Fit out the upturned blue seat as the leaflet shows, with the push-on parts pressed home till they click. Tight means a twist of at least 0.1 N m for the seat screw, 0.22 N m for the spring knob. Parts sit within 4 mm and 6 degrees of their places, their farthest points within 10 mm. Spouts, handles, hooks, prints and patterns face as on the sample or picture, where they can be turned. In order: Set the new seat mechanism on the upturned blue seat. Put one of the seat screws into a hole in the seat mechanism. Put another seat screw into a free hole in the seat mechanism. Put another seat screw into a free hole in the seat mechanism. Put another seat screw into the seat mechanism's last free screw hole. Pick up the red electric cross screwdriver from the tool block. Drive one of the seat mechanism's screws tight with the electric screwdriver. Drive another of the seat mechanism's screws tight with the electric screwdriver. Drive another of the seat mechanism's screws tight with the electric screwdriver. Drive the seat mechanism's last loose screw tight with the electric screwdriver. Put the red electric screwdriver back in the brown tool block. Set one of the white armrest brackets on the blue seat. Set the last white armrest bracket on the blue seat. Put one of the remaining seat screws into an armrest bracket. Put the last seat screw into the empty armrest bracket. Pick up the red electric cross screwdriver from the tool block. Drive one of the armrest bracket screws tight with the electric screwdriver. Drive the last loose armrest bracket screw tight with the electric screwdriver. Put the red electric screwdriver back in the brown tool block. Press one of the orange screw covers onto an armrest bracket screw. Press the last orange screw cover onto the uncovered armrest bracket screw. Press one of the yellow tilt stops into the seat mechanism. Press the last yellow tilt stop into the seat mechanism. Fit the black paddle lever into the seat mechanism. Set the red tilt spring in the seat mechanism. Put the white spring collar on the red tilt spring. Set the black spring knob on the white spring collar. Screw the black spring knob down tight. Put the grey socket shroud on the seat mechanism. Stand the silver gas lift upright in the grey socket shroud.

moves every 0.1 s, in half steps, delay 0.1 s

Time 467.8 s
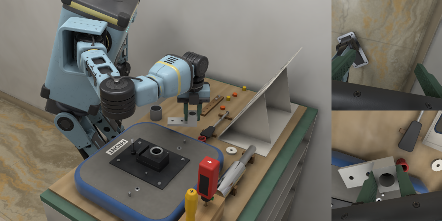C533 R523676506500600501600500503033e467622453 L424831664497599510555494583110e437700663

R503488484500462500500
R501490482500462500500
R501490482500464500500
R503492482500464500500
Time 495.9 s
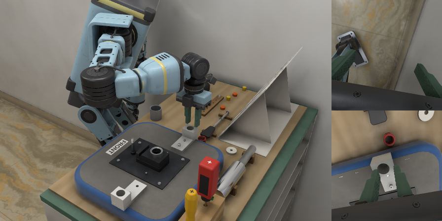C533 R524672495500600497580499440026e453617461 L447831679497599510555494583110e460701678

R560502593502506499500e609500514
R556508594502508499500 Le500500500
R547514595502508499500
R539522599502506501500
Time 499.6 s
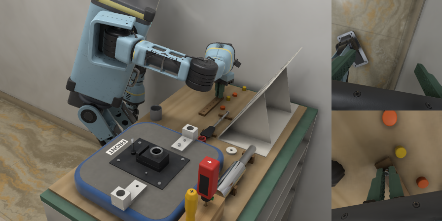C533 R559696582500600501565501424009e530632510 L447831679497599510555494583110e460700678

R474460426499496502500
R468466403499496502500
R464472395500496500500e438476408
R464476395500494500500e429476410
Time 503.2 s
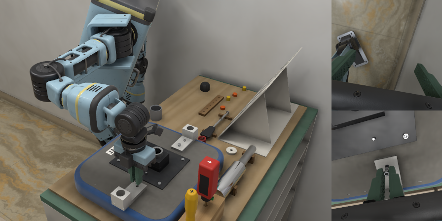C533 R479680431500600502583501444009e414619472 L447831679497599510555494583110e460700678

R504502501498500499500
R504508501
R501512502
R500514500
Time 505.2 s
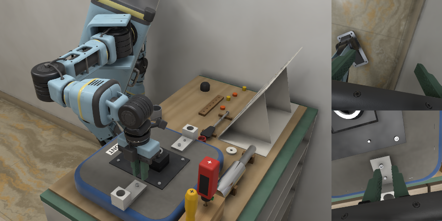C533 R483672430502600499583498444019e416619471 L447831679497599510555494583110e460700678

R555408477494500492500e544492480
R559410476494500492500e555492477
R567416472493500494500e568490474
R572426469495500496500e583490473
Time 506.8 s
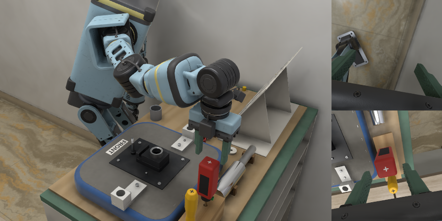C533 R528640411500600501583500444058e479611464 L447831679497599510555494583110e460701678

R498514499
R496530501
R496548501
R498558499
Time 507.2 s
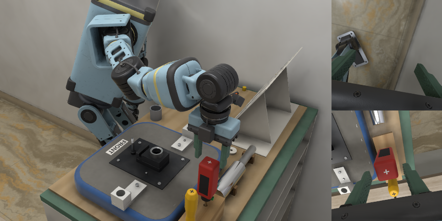C533 R528646412500600500583500444058e475614463 L447831679497599510555494583110e460701678

R498562499
R500558500
R500548500
R500536500
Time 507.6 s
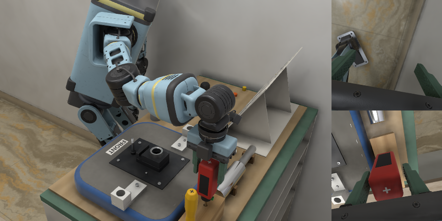C533 R528658412500600501583500444058e472617463 L447831679497599510555494583110e460701678

R500522500
R500510500
hold
hold
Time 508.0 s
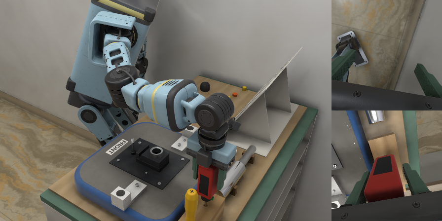C533 R528662412500600501583500444058e471618462 L447831679497599510555494583110e460701678

R500500500500500500460
R500500500500500500460
R500500500500500500460
R501500498498500499460
R501500498498500499490
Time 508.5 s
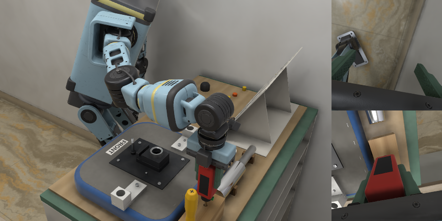C533 R528662412500600501583500444042e471618462 L447831679497599510555494583110e460701678

R501500498500500500490
R501500498500500500490
hold
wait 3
R500478500
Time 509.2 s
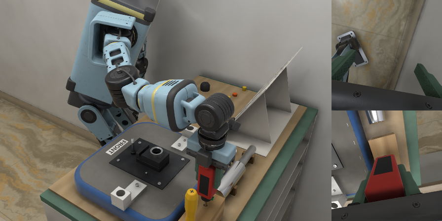C533 R528662412500600501583501444042e471618462 L447831679497599510555494583110e460701678

R500454500
R499424502498500499500
R500404508497500497500
R496394526493500489500
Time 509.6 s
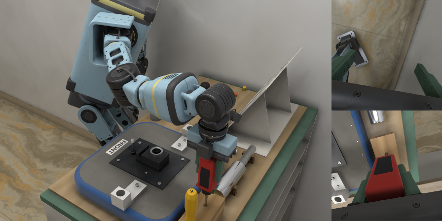C533 R528650412500600500583500444042e473615463 L447831679497599510555494583110e460701678

R493398544489500482500
R489410559486500477500
R487420571487500473500
R486430583489498474500
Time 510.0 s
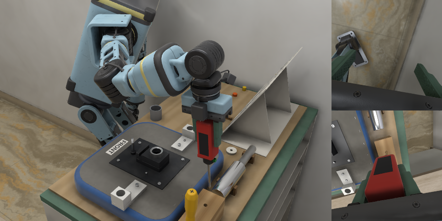C533 R526630422514599491582483445042e458613461 L447831679497599510555494583110e460701678

R483442593492498477500
R480462603499498483500e441506501
R478482608507498490500e451510504
R478510610511498499500e459510504
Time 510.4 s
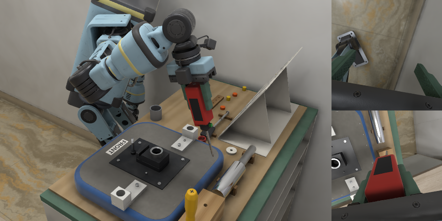C533 R522619442529595487579469447042e445614462 L447831679497599510555494583110e460701678

R474532609512498508500e467508505 Le501500502
R474552601511500518500
R475568593511500526500
R475574582510500528500
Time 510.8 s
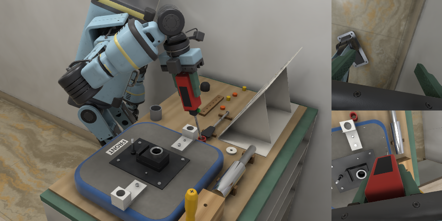C533 R517625461523597493580477445042e440615462 L447831679497599510555494583110e460701678

R476572574510500528500
R481556557508500523500
R488538540506500516500
R494518521503500509500
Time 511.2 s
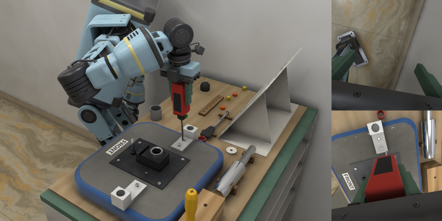C533 R511641478503600499583497444042e440615462 L447831679497599510555494583110e460701678

R498506508
hold
hold
hold
R502504499
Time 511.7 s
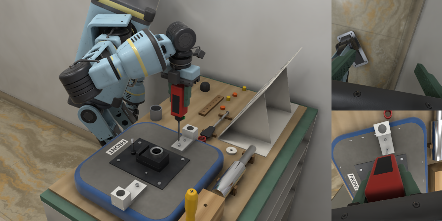C533 R511643479500600500583500444042e440615462 L447831679497599510555494583110e460701678

R505508497
R502512499
R502512501
R500512500
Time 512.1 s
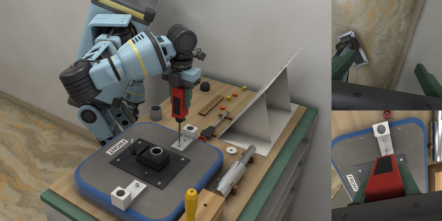C533 R511645479500600500583501444042e440615462 L447831679497599510555494583110e460701678

R500512500
R500514500
R500516500
hold
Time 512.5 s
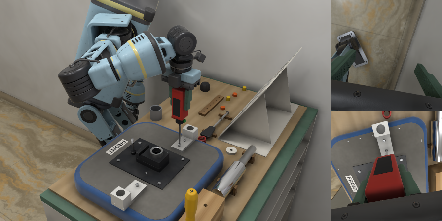C533 R511646479500600500583500444042e440615462 L447831679497599510555494583110e460700678

R500518500
hold
hold
R501518498
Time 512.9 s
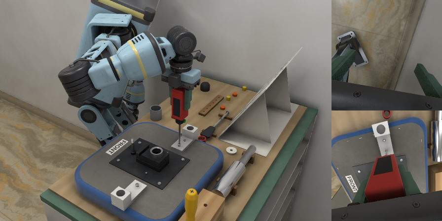C533 R511646479500600499583500444042e440615462 L447831679497599510555494583110e460700678

hold
hold
R500518500
R500518500
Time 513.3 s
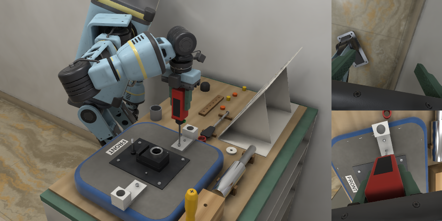C533 R511646479500600500583500444042e440615462 L447831679497599510555494583110e460701678

hold
R501518498
hold
R500520500
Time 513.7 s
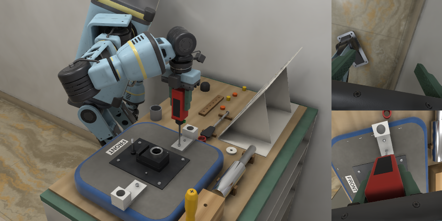C533 R511646479500600500583500444042e439615462 L447831679497599510555494583110e460701678

hold
hold
hold
hold
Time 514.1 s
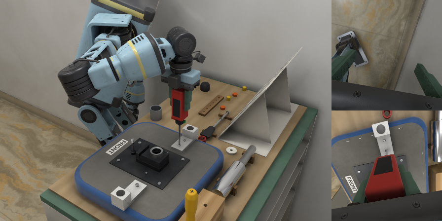C533 R511646479500600499583500444042e439615462 L447831679497599510555494583110e460701678

hold
R501518498
hold
R501518498
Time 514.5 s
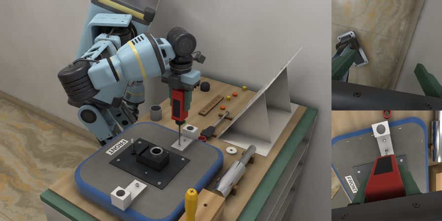C533 R511647479500600500583500444042e439615462 L447831679497599510555494583110e460701678

R500520500
hold
hold
hold
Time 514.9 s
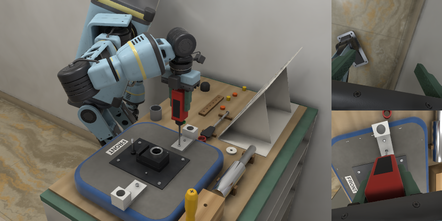C533 R511647479500600500583500445042e439615463 L447831679497599510555494583110e460701678

R501518498
hold
R501520498
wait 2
R501514498502498501500
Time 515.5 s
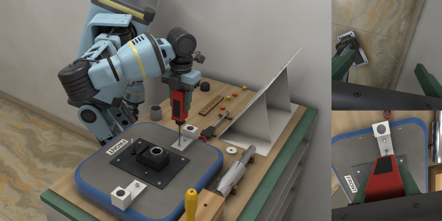C533 R511647479500600499584500445042e439615462 L447831679497599510555494583110e460701678

R501506498502494501500
R501500498502494501500
R500492500
R499484502
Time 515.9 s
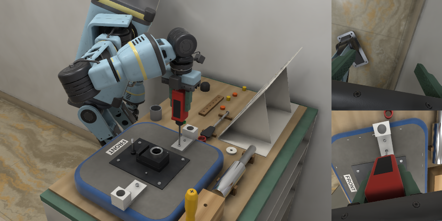C533 R511647479499600500585501448042e439615462 L447831679497599510555494583110e460701678

R498476499
R493470489
R485464479
R472450460500502500500
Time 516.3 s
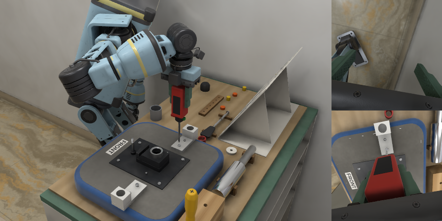C533 R511642478500600500586501448042e440614462 L447831679497599510555494583110e460701678

R460440444e471482508
R452440431e454462514
R446448423e448452520 Le500500500
R442466416500502500500e438448527
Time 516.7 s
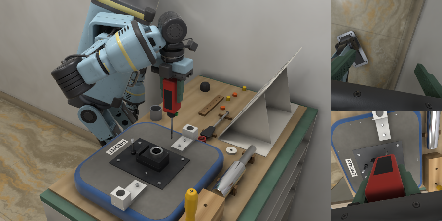C533 R503631467500600501585501448042e434610464 L447831679497599510555493583110e460700678

R439490411e438444534
R439514411e441440539
R444538416e453442538
R449552424498502501500e469458528
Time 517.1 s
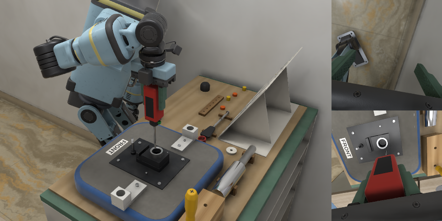C533 R489629446500600501585501447042e419595473 L447831679497599510555494583110e460701679

R453560432e481486515
R465554448
R475538465
R488518484
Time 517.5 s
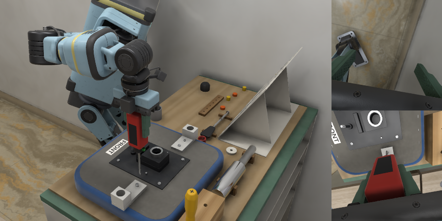C533 R481640433500600501584500446042e416594475 L447831679497599510555494583110e460701679

hold
R500500500
hold
hold
R501504502
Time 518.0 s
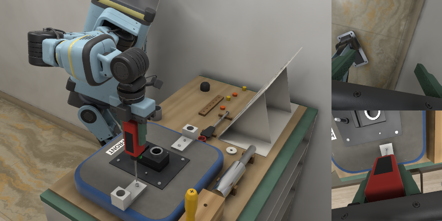C533 R479643431500600500584500446042e416594475 L447831679497599510555494583110e460701679

R503508505
R501512504
R499512502
R499512502
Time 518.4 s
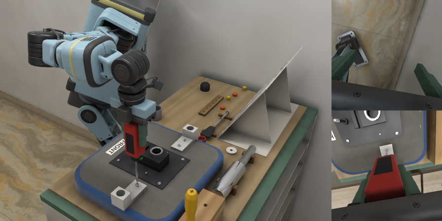C533 R479645432500600500584500446042e415595475 L447831679497599510555494583110e460701679

R499512502
R501514502
R502518501
hold
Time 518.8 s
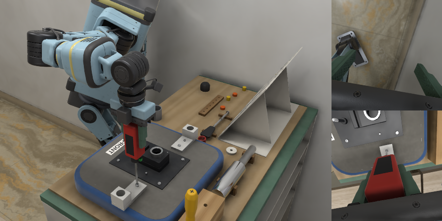C533 R479646432500600499584500446042e415595475 L447831679497599510555494583110e460701679

R501520498
hold
hold
R502522501
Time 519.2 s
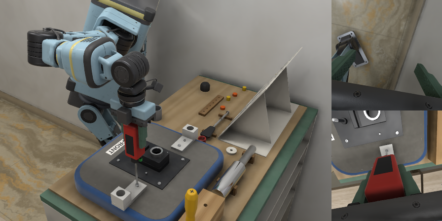C533 R479646432500600499584500446042e415595475 L447831679497599510555494583110e460701679

hold
hold
R501520498
hold
